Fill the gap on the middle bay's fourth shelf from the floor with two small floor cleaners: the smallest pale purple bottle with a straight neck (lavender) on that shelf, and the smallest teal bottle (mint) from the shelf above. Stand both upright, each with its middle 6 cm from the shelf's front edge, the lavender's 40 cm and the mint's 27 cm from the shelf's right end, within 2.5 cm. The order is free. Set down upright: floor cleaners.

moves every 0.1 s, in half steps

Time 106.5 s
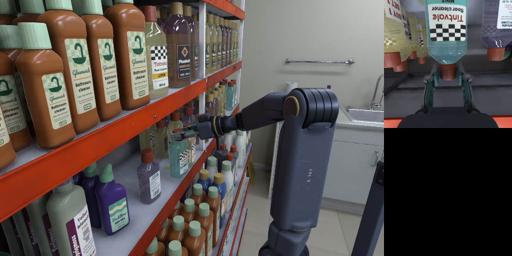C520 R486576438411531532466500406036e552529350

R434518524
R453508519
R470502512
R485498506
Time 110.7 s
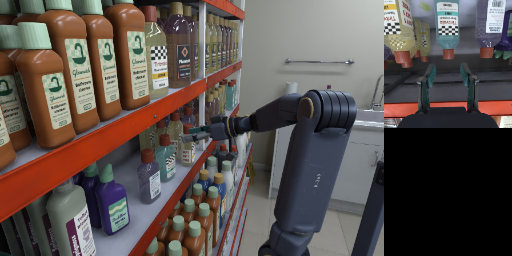C520 R498574434411531533466500406056e556529346

done
